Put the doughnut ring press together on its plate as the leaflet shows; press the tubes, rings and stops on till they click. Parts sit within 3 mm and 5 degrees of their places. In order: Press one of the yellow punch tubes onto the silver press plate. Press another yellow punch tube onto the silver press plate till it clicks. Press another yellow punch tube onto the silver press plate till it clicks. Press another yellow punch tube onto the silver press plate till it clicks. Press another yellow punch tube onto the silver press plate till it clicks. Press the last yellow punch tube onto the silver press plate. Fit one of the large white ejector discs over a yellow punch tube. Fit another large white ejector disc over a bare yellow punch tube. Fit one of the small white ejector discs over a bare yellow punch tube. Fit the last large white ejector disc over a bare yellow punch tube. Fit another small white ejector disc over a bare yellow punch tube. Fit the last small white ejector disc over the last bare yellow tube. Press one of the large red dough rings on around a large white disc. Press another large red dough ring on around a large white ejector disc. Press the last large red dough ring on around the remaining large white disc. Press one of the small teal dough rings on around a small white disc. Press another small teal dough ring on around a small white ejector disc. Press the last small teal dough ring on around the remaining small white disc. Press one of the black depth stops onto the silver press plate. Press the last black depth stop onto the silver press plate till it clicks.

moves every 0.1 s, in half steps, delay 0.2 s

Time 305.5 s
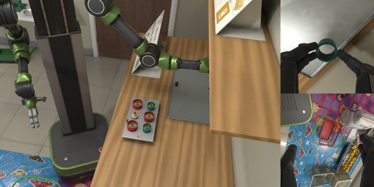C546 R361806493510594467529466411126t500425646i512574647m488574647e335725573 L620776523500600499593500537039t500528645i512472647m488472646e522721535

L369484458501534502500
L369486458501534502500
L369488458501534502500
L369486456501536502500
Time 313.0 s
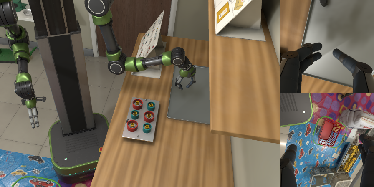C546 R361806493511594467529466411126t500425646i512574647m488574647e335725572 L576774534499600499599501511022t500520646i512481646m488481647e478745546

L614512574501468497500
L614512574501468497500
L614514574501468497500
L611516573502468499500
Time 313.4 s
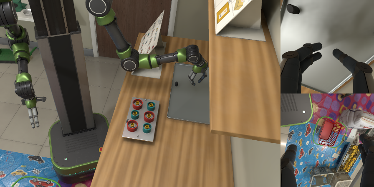C546 R361806493511594467529466411126t500425646i512574647m488574647e335725573 L598777549499600499594501533022t500520646i512481646m488481647e496739547

L609518572502470499500
L602520566502472499500
L582522551501478497500
L558524536501484497500
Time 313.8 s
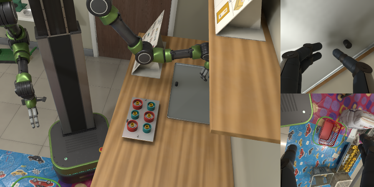C546 R361806493511594467529466411126t500425646i512574647m488574647e335725573 L617779562499600499587501550022t500520646i512481646m488481647e514728550

L532518517
hold
hold
hold
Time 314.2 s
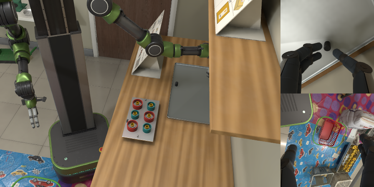C546 R361806493511594467529466411126t500425646i512574647m488574647e336725573 L627783569500600499582501557022t500520646i512481646m488481647e527717553

hold
L498510496
L498518496
L498526496
L499526498
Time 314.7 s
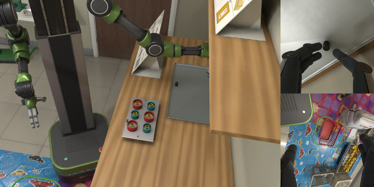C546 R361806493511594467529466411126t500425646i512574647m488574647e335725573 L627783569500600500582500558022t500520646i512481646m488481647e528716553

L499524498
L499520498t500496500i500504500m500505500
Lt500495500
L499508498t500495500i500504500m500505500
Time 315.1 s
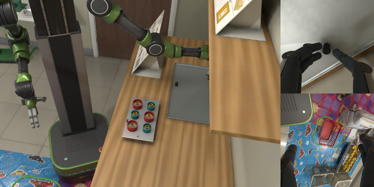C546 R361806493511594467529466411126t500425646i512574647m488574647e335725573 L627788569500600500582500557022t500520646i512481646m488481647e528716553

Lt500495500i500504500m500506500
Lt500495500i500504500m500505500
Lt500499500i500504500m500501500
Lt500499499i500501500m500502499
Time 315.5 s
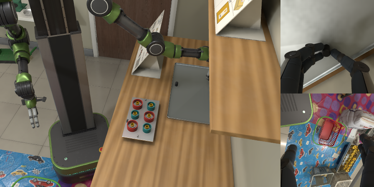C546 R361806493511594467529466411126t500425646i512574647m488574647e335725573 L627789569500600500582500557012t500515646i512485646m488486647e529715553

Lt500495498i500502499m500505498
L499498498t500492497i500504498m500507497
L498480496
L498460496m500506498
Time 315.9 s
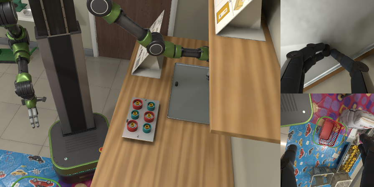C546 R361806493511594467529466411126t500425646i512574647m488574647e335725573 L627789569500600500582500557010t500514646i512487647m488487647e529715553

L494446492
L484444483
L460450459500506500500
L436458435500510500500
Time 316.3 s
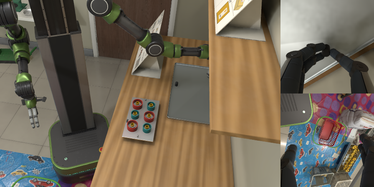C546 R361806493511594467529466411126t500425646i512574647m488574647e335725573 L627784569500600500582500558009t500513645i512487646m488488647e527717553

L413470414501512502500
L402476404501514502500t500493497i500505498m500507497
L398484399501514502500t500492497i500506498m500508497
L398488399500514500500
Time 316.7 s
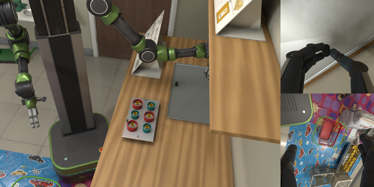C546 R361806493510594467529466411126t500425646i512574647m488574647e335725573 L618776560501600500584500554009t500513645i512487646m488488647e517726549

L398490399500514500500t500492497
L398490399501514502500
L397490397499516503500
L397490397499516503500
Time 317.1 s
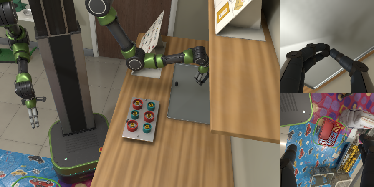C546 R361806493510594467529466411126t500425646i512574647m488574647e335725572 L601773543501600500588499547008t500513645i512487646m488488647e501736544

L397490397498514501500
L400490398500514500500
L400490398501514502500
L400492398501514502500
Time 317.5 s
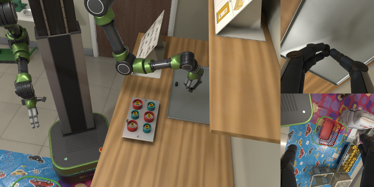C546 R361806493510594467529466411126t500425646i512574647m488574647e335725572 L583771526501600500592499539008t500513645i512487646m488488647e488741541

L398494399499514503500
L398496399498514501500
L398498399498514501500
L398500399500514500500
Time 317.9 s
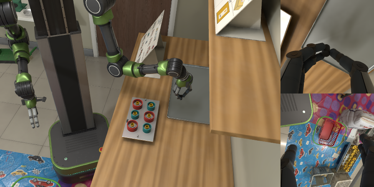C546 R361806493510594467529466411126t500425646i512574647m488574647e335725572 L566769509501600500595499531008t500513645i512487646m488488647e478744539

L398502399501516502500
L398502399501516502500
L398502399499516503500
L398502399498514501500
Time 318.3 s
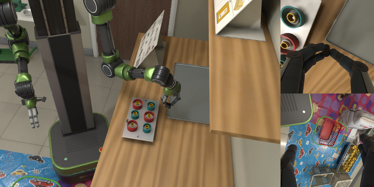C546 R361806493511594467529466411126t500425646i512574647m488574647e335725572 L549769492501600500597499523008t500513645i512487646m488488647e471745539

L397502397498514501500
L397504397501514502500
L400506398501514502500
L401510402501514502500
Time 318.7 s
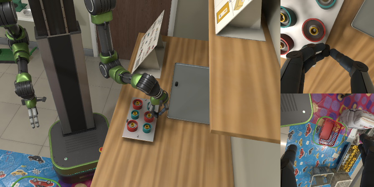C546 R361806493511594467529466411126t500425646i512574647m488574647e335725572 L531769475501600500599499514008t500513645i512487646m488488647e468745536

L412516412498512501500
L427524430498510501500
L455532454
L479536477t500495498i500504498m500506498
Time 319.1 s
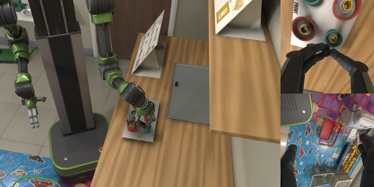C546 R361806493511594467529466411126t500425646i512574647m488574647e335725572 L514770458501600501600499505008t500513645i512487646m488488647e466744530

L494530492
hold
hold
hold
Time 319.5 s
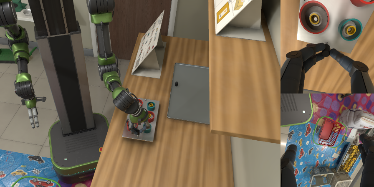C546 R361806493511594467529466411126t500425646i512574647m488574647e335724573 L509775452500600500600500503008t500513645i512487646m488488647e465744529

L498502496
hold
L499506498
L499510498
L500514500
L499516498
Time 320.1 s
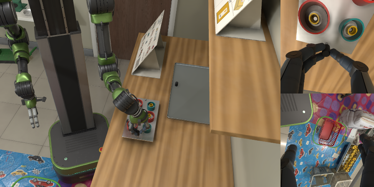C546 R361806493511594467529466411126t500425646i512574647m488574647e335724572 L509776452500600500600500503009t500513645i512487646m488488647e465744529

L499522498
L498526496t500496499i500503499m500504499
L498522496t500499500i500501500m500502500
L498514496t500501500i500499500m500499500
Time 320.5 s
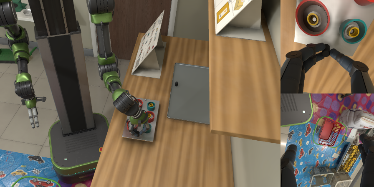C546 R361806493511594467529466411126t500425646i512574647m488574647e335724572 L509779453500600500600500503009t500513645i512487646m488488647e465744530

L499506498t500502500i500498500m500498500
L499498498i500498500
L497482499t500501500i500498500m500498500
L497466499
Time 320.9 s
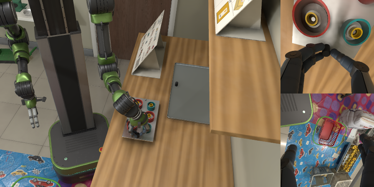C546 R361806493511594467529466411126t500425646i512574647m488574647e335724572 L509781453500600500600500503012t500515646i512486646m488486647e465744531

L497468499t500501500m500498500
L499482498t500495500i500503501m500506500
hold
L500504496t500495500i500504500m500507499
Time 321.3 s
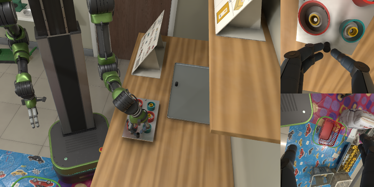C546 R361806493511594467529466411126t500425646i512574647m488574647e335724572 L508776453500600499600500503014t500516646i512484646m488485647e465744530

L498508496t500494500i500506500m500507499
L498512496t500495500i500506500m500506500
L499518498t500495500i500505500m500504500
L499526498t500499500m500501500
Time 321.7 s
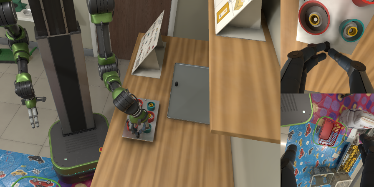C546 R361806493511594467529466411126t500425646i512574647m488574647e335724572 L508776453500600500600500503001t500509646i512489647m488493647e465744530

L499532498t500496498i500503498m500503498
L497540499t500494497i500505498m500505498
L500540500
L500536500
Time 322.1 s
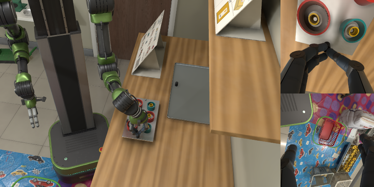C546 R361806493511594467529466411126t500425646i512574647m488574647e335724572 L508777452501600499600499503000t500507646i512492647m488495647e465744530

L500520500
L500500500i500505499
L500482500t500498499i500502499m500501499
L500466500t500505500i500496500m500494500
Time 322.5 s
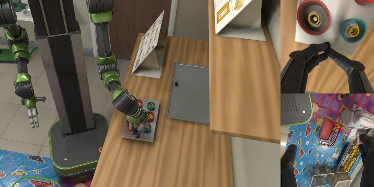C546 R361807493511594467529466411126t500425646i512574647m488574647e335725572 L508778452501600499600499503000t500507645i512492646m488495646e465744530

L499466498t500512501i500490501m500488501
L497480499m500489501
hold
hold
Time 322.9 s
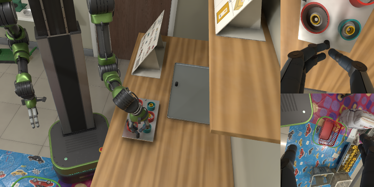C546 R361806493511594467529466411126t500425646i512574647m488574647e335725572 L508773453500600500600500503008t500513645i512488646m488489647e465744529

hold
L508502514500498500500t500503500i500497500m500497500
L520500535500496500500m500497500
L538498564500490500500
L553498588500486500500
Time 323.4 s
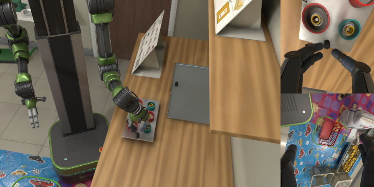C546 R361806493511594467529466411126t500425646i512574647m488574647e335724573 L509772453500600500600500503018t500518646i512483647m488483647e465744529

L561500606500484500500
L564502614502484499500
L565502616502482499500
L567502617502482499500
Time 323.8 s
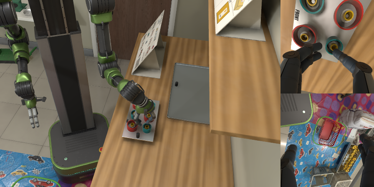C546 R361806493511594467529466411126t500425646i512574647m488574647e335724573 L517772467500600499599500510022t500520646i512481647m488481647e464746537

L567502617502482499500
L566504617502482499500
L566502617502482499500
L566502617502482499500
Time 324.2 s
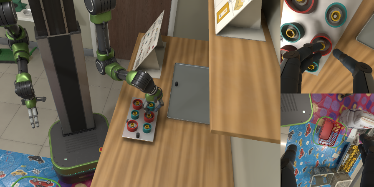C546 R361806493511594467529466411126t500425646i512574647m488574647e335725572 L528772488500600499598501520022t500520646i512481647m488481647e461746546

L567502617502482499500
L567502615502482499500
L567502617501482497500
L567500617501482497500
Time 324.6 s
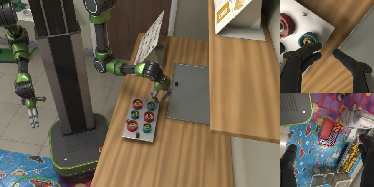C546 R361806493511594467529466411126t500425646i512574647m488574647e335725572 L540772508499600499595501531022t500520646i512481647m488481647e459747549

L566502617502482499500
L566504617502482499500
L567510615502482499500
L567516615502482499500
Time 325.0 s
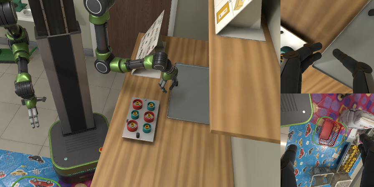C546 R361806493511594467529466411126t500425646i512574647m488574647e335725572 L552772529500600499591501541022t500520646i512481647m488481647e460747549

L562530608502484499500
L555542598502486499500
L540550570502490499500
L525548541501492497500
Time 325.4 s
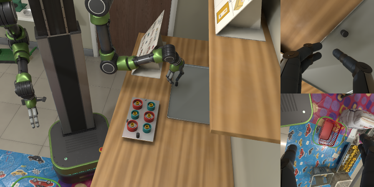C546 R361806493511594467529466411126t500425646i512574647m488574647e335725572 L563774549499600499586501550022t500520646i512481647m488481647e467746548

L511534515
L503518503
L499506498502500499500
hold
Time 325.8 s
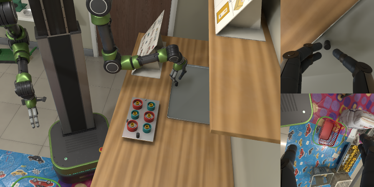C546 R361806493511594467529466411126t500425646i512574647m488574647e335725572 L569782559500600499584501555022t500520646i512481647m488481647e470746549

hold
L498508496
L498518496
L498526496
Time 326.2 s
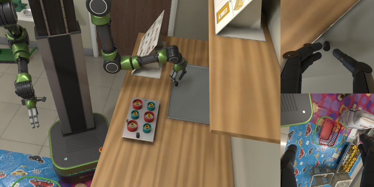C546 R361806493511594467529466411126t500425646i512574647m488574647e335725572 L569783559500600500584500555022t500520646i512481647m488481647e470746549

L499528498
L501524497
L499520498t500495500i500505500m500505500
L499512498i500506500m500506500
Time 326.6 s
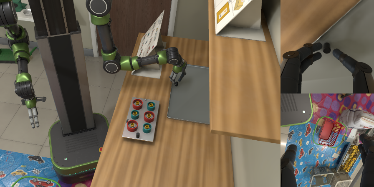C546 R361806493511594467529466411126t500425646i512574647m488574647e335725572 L569786559500600500584500555022t500520646i512481647m488481647e469746549

L499508498t500494500i500506500m500506500
Lt500494500i500506500m500506500
Lt500494500i500506500m500506500
Lt500498499i500502499m500502499
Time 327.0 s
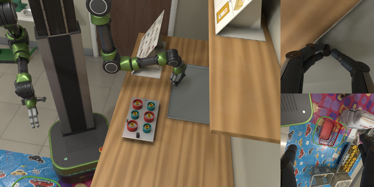C546 R361806493511594467529466411126t500425646i512574647m488574647e335725572 L569789559500600500584500555013t500515646i512486647m488486647e469746549

Lt500496498i500504498m500504498
Lt500492496i500506497m500506497
L498498496t500490496i500507497m500508497
L498482496
L498460496i500507497
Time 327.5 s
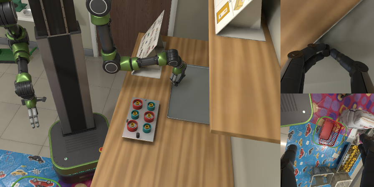C546 R361806493511594467529466411126t500425646i512574647m488574647e335725572 L569789559500600500584500555008t500513646i512488647m488487647e469746549

L494434492
L485416485500498500500m500508497
L460416465500496500500
L433428444500492500500
